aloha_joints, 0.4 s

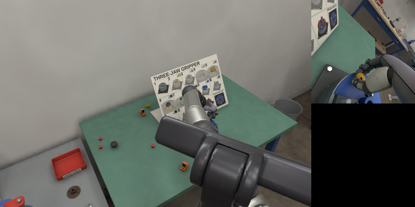R joints 109 -11 -38 43 2 -71 91, 633 -289 962, 1 -1 -100, -10 -100 0, 14, tips 17 26 104, 20 50 105, 5 56 105, -8 35 48. Torso joints 752. Base. Camera -78 108 1721, 75 -16 -64, -25 -97 -5
[1.902, -0.191, -0.668, 0.759, 0.037, -1.234, 1.583, 0.18, 0.017, 0.026, 0.104, 0.020, 0.050, 0.105, 0.005, 0.056, 0.105, -0.008, 0.035, 0.048, 0.752, 0.000, 0.000, 0.000]

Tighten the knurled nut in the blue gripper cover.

[1.909, -0.195, -0.667, 0.772, 0.038, -1.231, 1.580, 0.00, 0.009, 0.039, 0.099, 0.019, 0.044, 0.103, 0.005, 0.051, 0.103, -0.008, 0.036, 0.047, 0.753, 0.000, 0.000, 0.000]
